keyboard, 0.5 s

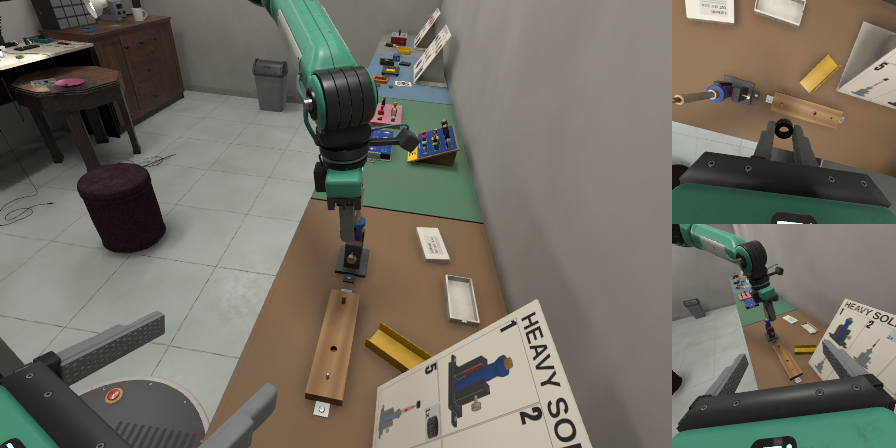R -90 248 143, 51 30 81, 85 -4 -52, 110. L 39 350 448, 11 99 0, -7 1 -100, 26. Camera 564, 3 61 79, 100 -5 0

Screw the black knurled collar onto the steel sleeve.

R> w1 L> d9 r38 w104 k1 q8 l5 x25
